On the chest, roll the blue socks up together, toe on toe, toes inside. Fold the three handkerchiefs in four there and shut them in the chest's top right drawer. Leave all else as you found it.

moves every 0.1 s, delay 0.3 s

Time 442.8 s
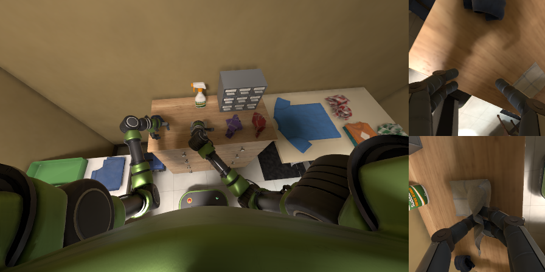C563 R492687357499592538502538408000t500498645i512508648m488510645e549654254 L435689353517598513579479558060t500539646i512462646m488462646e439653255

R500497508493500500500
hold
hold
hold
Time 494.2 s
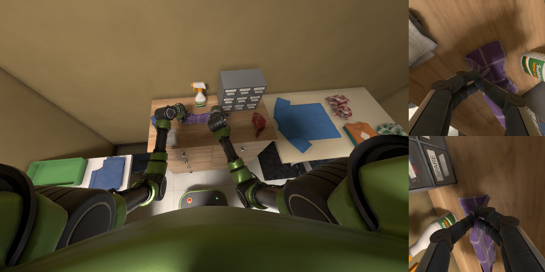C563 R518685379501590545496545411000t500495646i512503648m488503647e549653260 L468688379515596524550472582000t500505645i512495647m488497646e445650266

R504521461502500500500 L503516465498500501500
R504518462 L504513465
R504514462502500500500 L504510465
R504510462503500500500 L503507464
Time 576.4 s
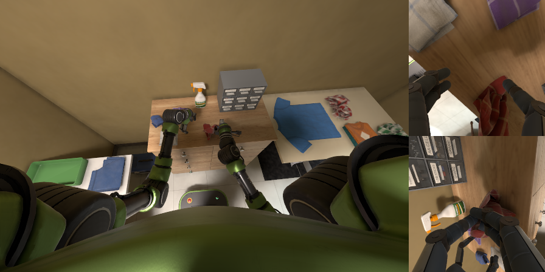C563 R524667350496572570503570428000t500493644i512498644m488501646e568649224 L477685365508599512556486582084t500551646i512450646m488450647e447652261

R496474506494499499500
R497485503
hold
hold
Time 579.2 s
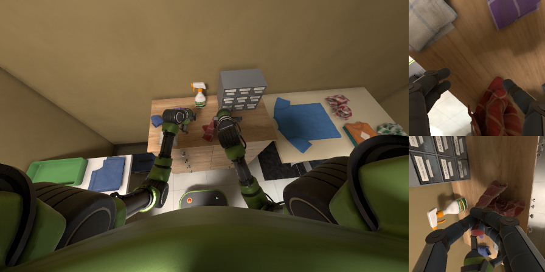C563 R521651355496580559505559420000t500493644i512498644m488501646e559653238 L477685365508599512556486582084t500551646i512450646m488450647e447652261

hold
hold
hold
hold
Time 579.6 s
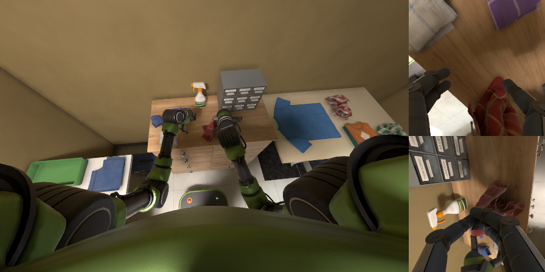C563 R521651355496580559505559420000t500493644i512498644m488501646e559653238 L477685365508599512556486582084t500551646i512450646m488450647e447652261

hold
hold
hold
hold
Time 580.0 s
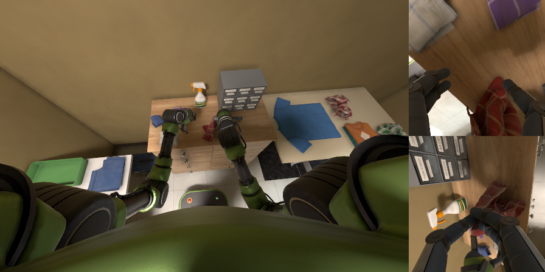C563 R521651355496580559505559420000t500493644i512498644m488501646e559653238 L477685365508599512556486582084t500551646i512450646m488450647e447652261

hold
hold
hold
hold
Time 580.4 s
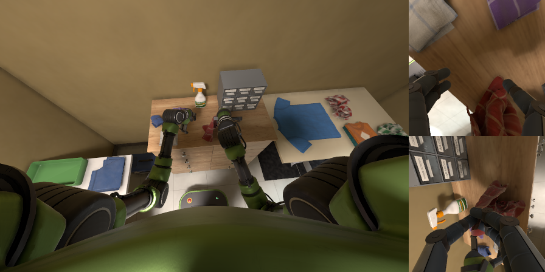C563 R521651355496580559505559420000t500493644i512498644m488501646e559653238 L477685365508599512556486582084t500551646i512450646m488450647e447652261

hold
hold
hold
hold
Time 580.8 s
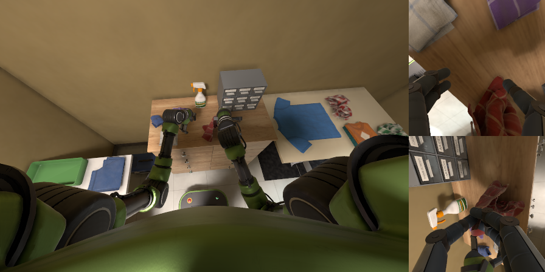C563 R521651355496580559505559420000t500493644i512498644m488501646e559653238 L477685365508599512556486582084t500551646i512450646m488450647e447652261

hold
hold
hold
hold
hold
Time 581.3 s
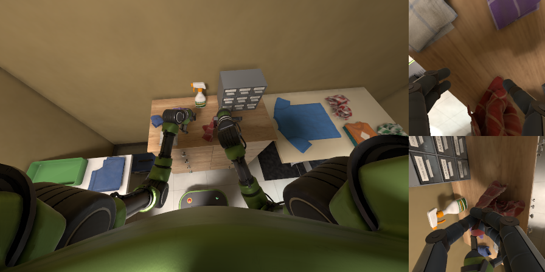C563 R521651355496580559505559420000t500493644i512498644m488501646e559653238 L477685365508599512556486582084t500551646i512450646m488450647e447652261

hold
L503493495497500496500t500496500i500505500m500504500
L507486490494499492500t500488500i500513500m500512500
L510481487492499487500t500488500i500513500
L512481484490499485500t500488500i500512500m500512500
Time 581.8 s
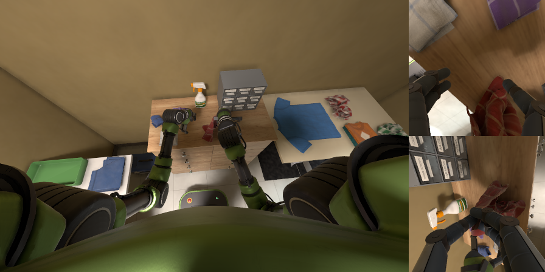C563 R521651355496580559505559420000t500493644i512498644m488501646e559653238 L477685365508599512556486582084t500551646i512450646m488450647e447652261

L512483484489499484500t500497500i500503500m500502500
L512485484488499484500t500490498i500508499m500508499
L511487485488499483500t500498500i500501500m500501500
L511490486487499482500t500490498i500507499m500508499
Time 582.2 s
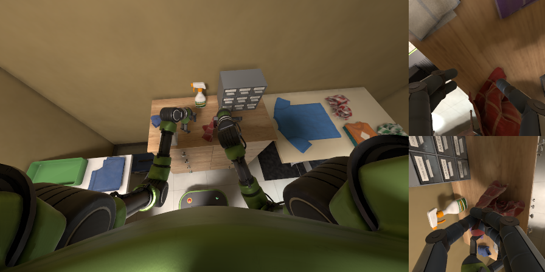C563 R521651355496580559505559420000t500493644i512498644m488501646e559653238 L480681361519598505554486583060t500539646i512462646m488461647e447652262

L509493488487499481500t500500501i500500501m500501500
L508495490487499481500t500501501
L506498493487499481500t500504501
L504500495487499481500
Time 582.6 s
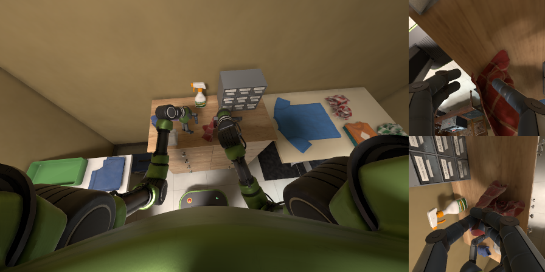C563 R521651355496580559505559420000t500493644i512498644m488501646e559653238 L484677356536593493550487586049t500533645i512467646m488466646e446651263

L501504498488499480500
L500508498488498480500
L499514499488497481500
L500519499488497482500
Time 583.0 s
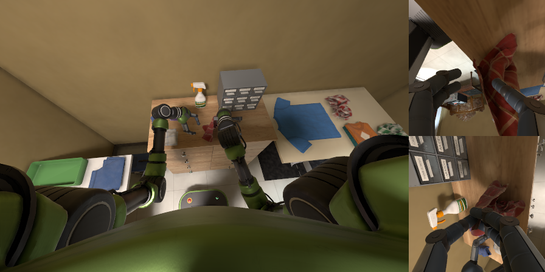C563 R521651355496580559505559420000t500493644i512498644m488501646e559653238 L487676354554582480547490588050t500534646i512467647m488467646e445651265

L500524500489497483500
L500527500490497484500
L499529499491497485500
L499528499492498486500
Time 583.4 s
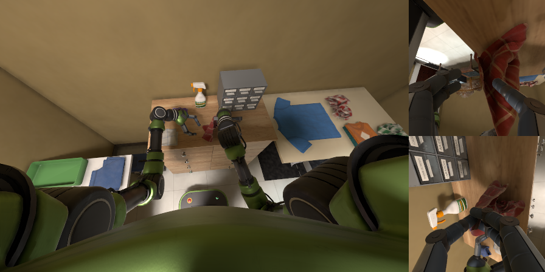C563 R521651355496580559505559420000t500493644i512498644m488501646e559653238 L487679353570565472543493590050t500534646i512467647m488467646e443650267

L499520499494498490500
hold
hold
hold
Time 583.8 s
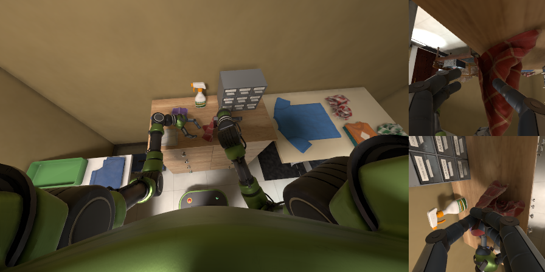C563 R521651355496580559505559420000t500493644i512498644m488501646e559653238 L487688353581549468539495592050t500534645i512467647m488467646e441649270

hold
hold
hold
L501500499
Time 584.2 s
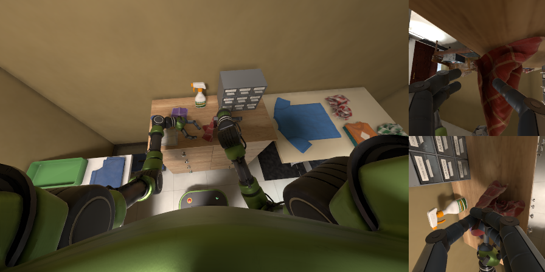C563 R521651355497580559505559420000t500493644i512498644m488501646e559653238 L487690353584544467538496592050t500534645i512467647m488467646e441649271

L502500499
hold
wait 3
L505502496t500495500i500505500m500505500
L510505494
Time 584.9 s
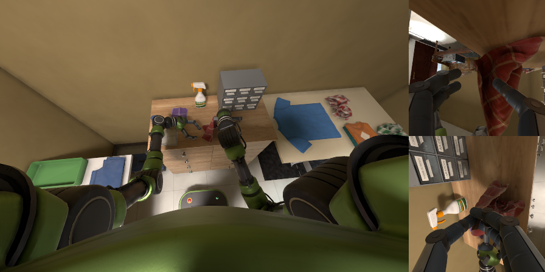C563 R521651355497580559505559420000t500493644i512498644m488501646e559653238 L488690353584544467538496592050t500534645i512467647m488467646e441649271

L516508492t500495500i500505500
L519509491t500495500i500505500m500505500
L520509491t500495500i500505500
L520509491t500495500i500505500m500504500
L518509492t500495500i500505500m500504500
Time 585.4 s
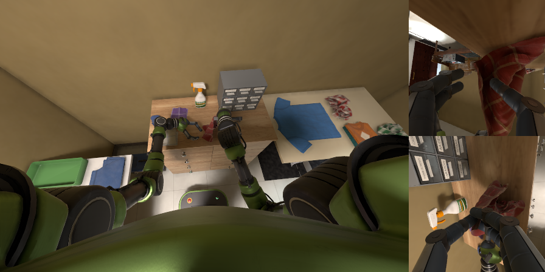C563 R521651355497580559505559420000t500493644i512498644m488501646e559653238 L491692352584544467538496592041t500529646i512472647m488472646e442649270

L515508493t500495500i500505500m500504500
L511505495t500495500i500505500m500504500
L507503496t500495500i500505500m500504500
Lt500495500i500505500m500504500
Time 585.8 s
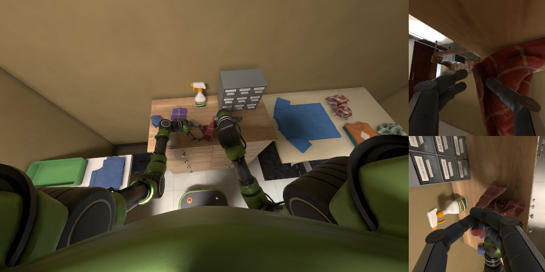C563 R521651355497580559505559420000t500493644i512498644m488501646e559653238 L497695350584544467538496592029t500523646i512478647m488477646e443650268

Lt500495500i500505500m500504500
Lt500495500i500506500m500504500
Lt500495500i500506500m500504500
Lt500495500i500506500m500504500
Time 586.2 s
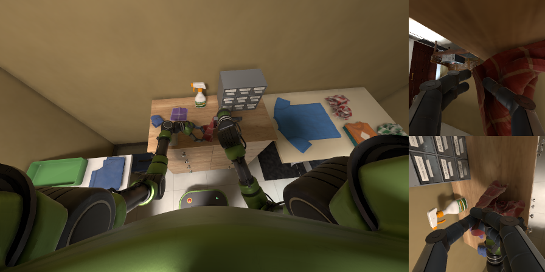C563 R521651355496580559505559420000t500493644i512498644m488501646e559653238 L499696349584544467538496592018t500517646i512483647m488481646e444650267

Lt500495500i500506500m500504500
Lt500495500i500506500m500504500
Lt500495500i500506500m500504500
Lt500495500i500506499m500504500
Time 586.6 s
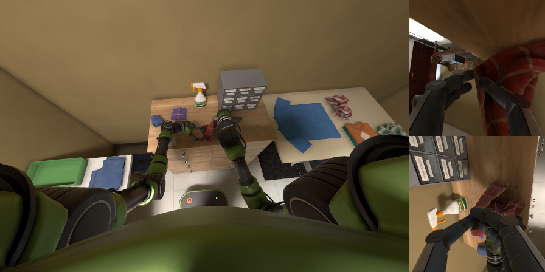C563 R521651355496580559505559420000t500493644i512498644m488501646e559653238 L499696348584544467538496592006t500511646i512490647m488486646e444650267

Lt500495500i500506499m500504500
Lt500494499m500505500
Lt500498499i500504499m500505500
Li500504498m500506499
Lm500507499
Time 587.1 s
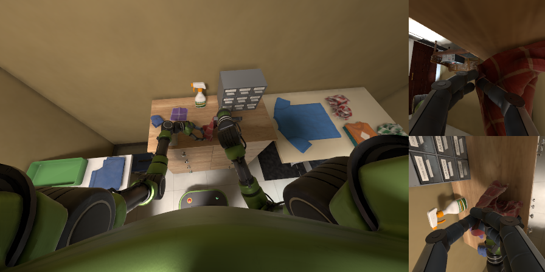C563 R521651355496580559505559420000t500493644i512498644m488501646e559653238 L499696348584544467538496592000t500507647i512494648m488490647e444650267

Lm500507499
Lm500507499
Lt500489495i500510496m500507496
Lt500481490i500516493m500512493
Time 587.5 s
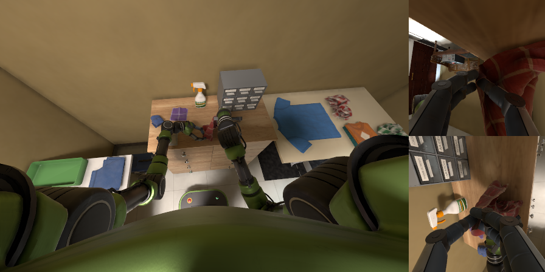C563 R521651355496580559505559420000t500493644i512498644m488501646e559653238 L499696348584544467538496592000t500508647i512494648m488494648e444650267

Lt500475486i500520490m500517490
hold
hold
hold
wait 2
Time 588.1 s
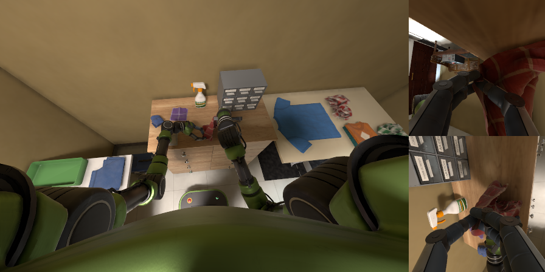C563 R521651355496580559505559420000t500493644i512498644m488501646e559653238 L499696349584544467538496592000t500505645i512496647m488496647e444650267

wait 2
R501499499 L492493499503500503500
R501498500500501500500 L484486500507499507500
R501498501 L477479500510498510500
R501497502501502500500 L474476501512497512500
R500497503 L473473501512497513500
R500497504501502500500 L473471502513497513500
R500497505501502500500 L474469503514497514500
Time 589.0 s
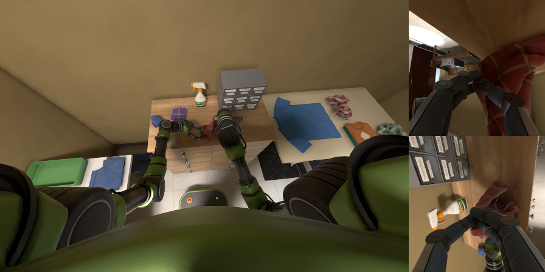C563 R521651355497580559505559420000t500493644i512498644m488501646e559653238 L497694349582548469538494592000t500505645i512496647m488496647e443651264

R501497506502502500500 L475467504515497514500
R501495507502502500500 L477464506516496513500
R500494509503502500500 L479462507517496512500
R500493511503502500500 L480461510518496512500
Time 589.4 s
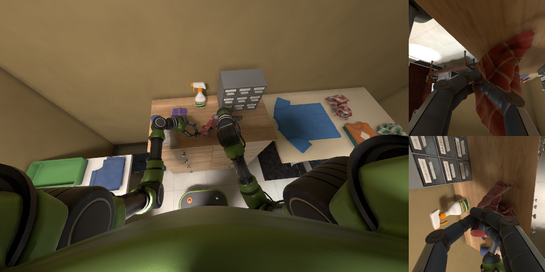C563 R521650357498580560503560420000t500493644i512498644m488501646e558653240 L487685350574565481536486592000t500505645i512497647m488496647e443652258

R500493512503502500500 L481460513519496512500
R500493513503502500500 L483460515519496512500t500479488
R500494514503502500500 L485461516519496512500
R500494515 L488463516519496511500
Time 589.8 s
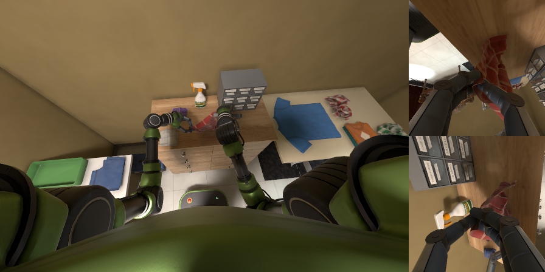C563 R522649360499578562502562422000t500493644i512498644m488501646e557654242 L480674353564576497535474590000t500505645i512497647m488496647e443653254

R500495515502502500500 L490465515519496511500
R499495515502502500500 L492467516519496510500
R499496515502502500500 L493469516518497510500
R499496515502502500500 L494471517517497509500
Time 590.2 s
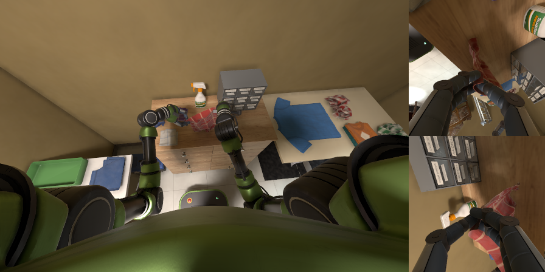C563 R522647365501577564500564423000t500493644i512498644m488501646e555654246 L474662359554583516535460585000t500505645i512497647m488496647e443653254

R499497515502501500500 L495473517517497508500
R498497515502501500500 L496476516516497508500
R498497514502501500500 L498479515515498507500
R499498509 L499485510511499505500
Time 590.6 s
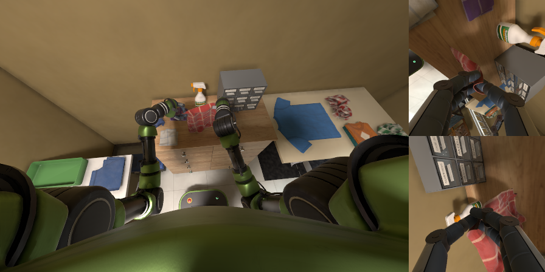C563 R521646369502575566499566425000t500493644i512498644m488501646e553654250 L472653364545583533537449578000t500505645i512497647m488496647e443653254

L500491505506499503500
hold
hold
L500499499
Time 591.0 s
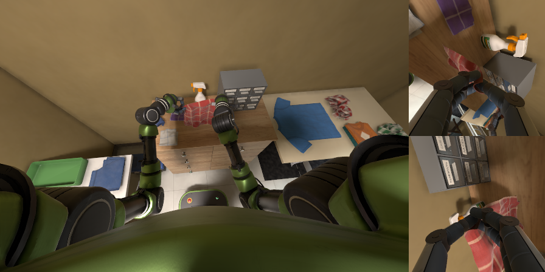C563 R521645375503574567498567426000t500493644i512498644m488501646e551654254 L470646370536579549540439569000t500505645i512498647m488496647e443653254

hold
hold
hold
hold
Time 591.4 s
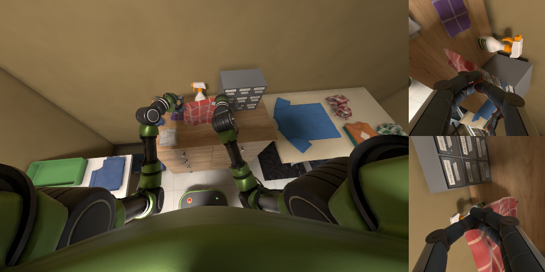C563 R521645375503574567497567426000t500493644i512498644m488501646e551654254 L470645371535579551540438568000t500505645i512498647m488496647e444653254

hold
hold
hold
hold
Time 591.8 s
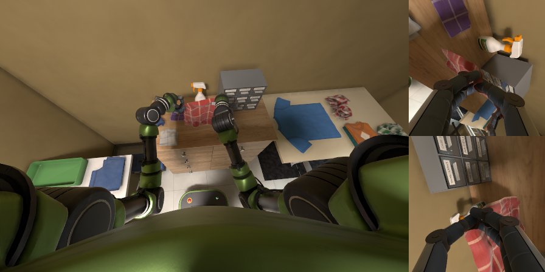C563 R521645375503574567497567426000t500493644i512498644m488501646e551654254 L470645371535579551540438568000t500505645i512498647m488496647e444653254

R499500513498500500500 L499500513499500501500
R497501526496500500500 L497501527498499503500
R497503536493500501500 L496503538497499504500
R496505538492500501500 L496506540496498505500
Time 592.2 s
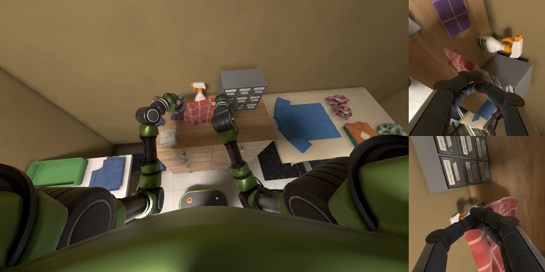C563 R521645375503574567497567426000t500493644i512498644m488501646e551654254 L470645371535579551540438568000t500505645i512498647m488496647e444653254

R497508532492500501500 L497508534496498505500
R498510524492500500500 L498510526496498505500
R499515513493500500500 L500515514496498505500
R500521504493500500500 L500521505495499505500
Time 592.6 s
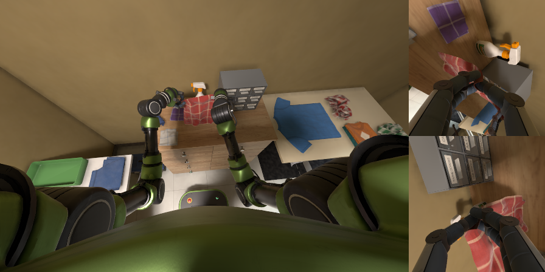C563 R520646384503578563497563422000t500493644i512498644m488501646e547652264 L469646380532581549541442570000t500505645i512498647m488496647e444651264

R500531499494500500500 L501531499494499505500
R501539496495500501500 L501539496494500504500
R501543494495500500500 L502544494494500504500
R501544491496500500500 L502544492494500504500
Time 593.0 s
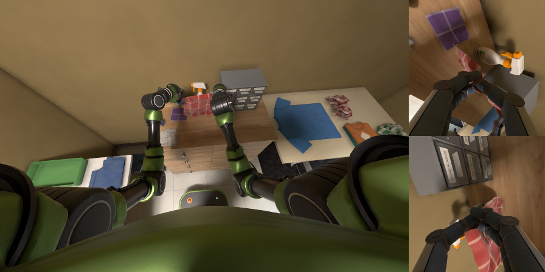C563 R520650390503582557497557418000t500493644i512498644m488501646e545651271 L469650386527585546543447573000t500505645i512498647m488496647e444649270

R501541486496500500500 L502541487494500504500
R502540481 L502540481495500503500
R503538475497500501500 L503538475495500503500
R503537471497500500500 L503537471495500503500
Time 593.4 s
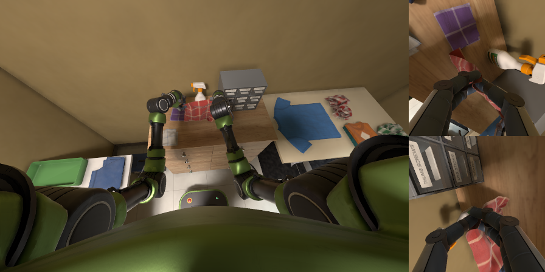C563 R520662389502586552497552414000t500493644i512498644m488501646e546652268 L469662386523589540545454577000t500505645i512498647m488496647e445650268

R503535468497500500500 L504535469495500503500
R503534467 L504533467495500503500
R503532466 L504531466
R504531465 L504530465497500502500
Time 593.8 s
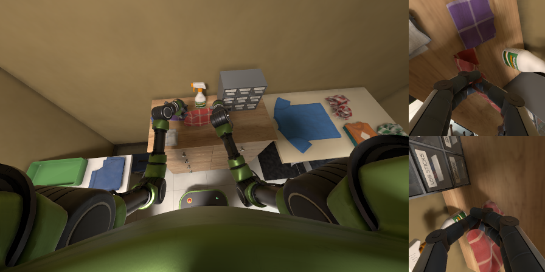C563 R520676382502588548496548412000t500493644i512498644m488501646e549653261 L470676379520592534547461579000t500505645i512498647m488496647e445651262

R504529464501500500500 L503529464
R504527462 L503527463498500501500
R504524461502500500500 L504524462
R504521461 L504521462499500501500
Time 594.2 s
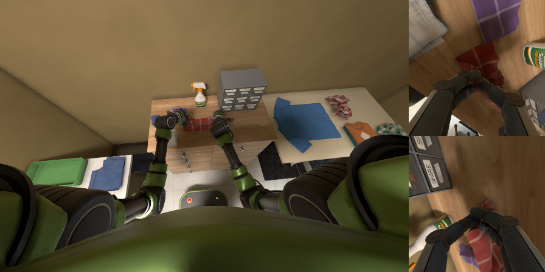C563 R521687372502588547496547412000t500493644i512498644m488501646e553654251 L471687369517594530547466581000t500505645i512498647m488496647e445653253

R504517462503500500500 L504517462
R504514462503500500500 L504514462500500500500
R504511462505499500500 L504510462501500499500
R504509462506500500500 L504509463502500498500
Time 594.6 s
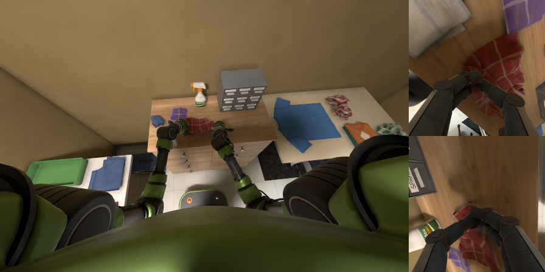C563 R522695361502588548496548412000t500493644i512498644m488501646e558653241 L472695358516595528548468582000t500505645i512498647m488496647e444654242

R504508462506500500500 L503507463503500498500
R503507463506500500500 L503506464503500498500
R503505464506500500500 L503504465503500498500
R503503467506500500500 L503502467
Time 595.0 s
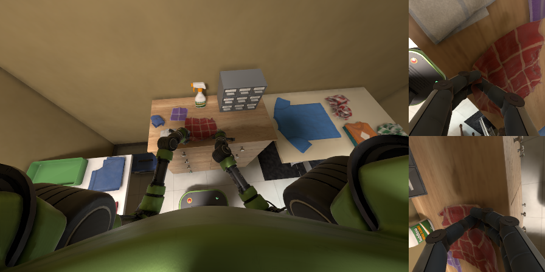C563 R523699349502585552497552415000t500493644i512498644m488501646e564651231 L473699346517594529548467581000t500505645i512498647m488496647e442653230

R503501476 L502501476502500499500
L501500486
hold
hold
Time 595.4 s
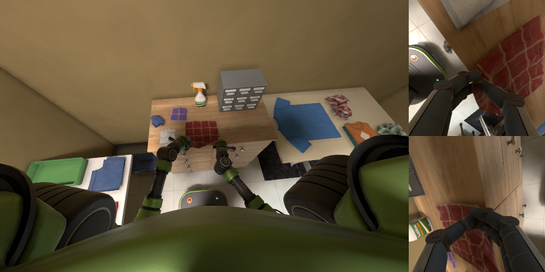C563 R524701338503582558496558418000t500493644i512498644m488501646e573648224 L474700335519593532547463580000t500505645i512498647m488496647e439651219

hold
hold
hold
R500492502497500500500 L500492501498500501500
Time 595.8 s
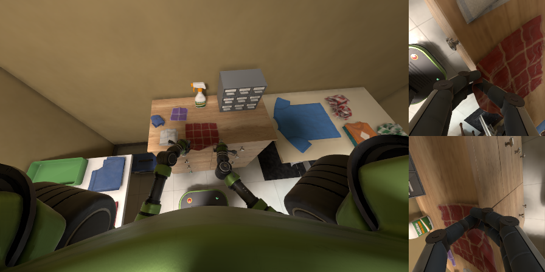C563 R525701335502581559496559419000t500493644i512498644m488501646e575647223 L474701332519593533547462580000t500505645i512498647m488496647e438650215

R500484506494500500500 L500485504496500502500
R499476510491500500500 L499478507495500503500
R499474512489500500500 L499477510494500504500
R499474515489500500500 L498477511493500504500
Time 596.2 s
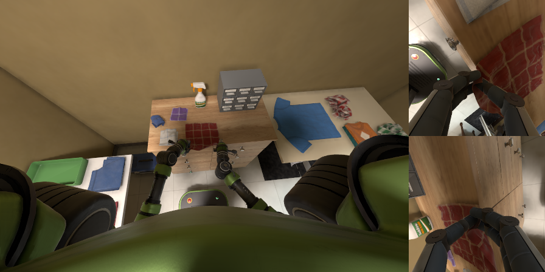C563 R525700336503581558496558419000t500493644i512498644m488501646e575647223 L474700332519593532547463580000t500505645i512498647m488496647e438650216

R499476517488499501500 L499478514493500504500
R499480519487499501500 L498481516493500504500
R499483522486499501500 L498484519493500505500
R498485526485500500500 L498487523492499505500
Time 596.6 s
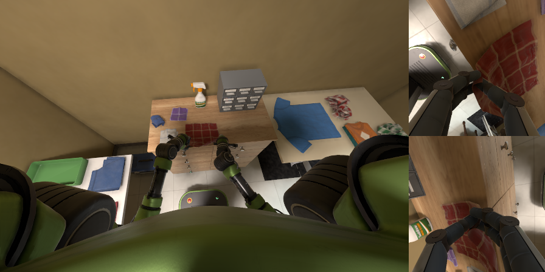C563 R525693339503587548496548413000t500493644i512498644m488501646e571649224 L474693335515595526548470582000t500505645i512498647m488496647e439651221

R497486529484500500500 L498488527492499505500
R497488533483500500500 L498489531492499505500
R497489535482500501500 L498491533492499505500
R497491536482500501500 L497492535491499505500
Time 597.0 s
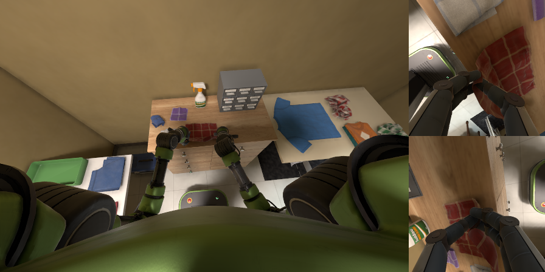C563 R524687346502594535496535406000t500493644i512498644m488501646e563652232 L473688341510598518549479585000t500505645i512498647m488496647e441653232

R497493536482499501500 L497493534491499505500
R497496533482499501500 L498497531491500505500m500516492
R497501531483500501500 L498501529491500505500
R497509528483500501500 L498509526490500506500
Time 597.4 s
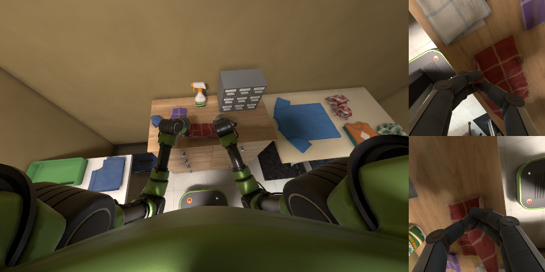C563 R524685357501599516495516401000t500493644i512498644m488501646e553654250 L472686351505599509549490587000t500505645i512498647m488496646e445654247

R498516526484500500500 L498515524490500506500
R498522524484500500500 L499521522489500506500
R499525522485500500500 L499524520490500506500
R498525520486500501500 L500524518491500506500
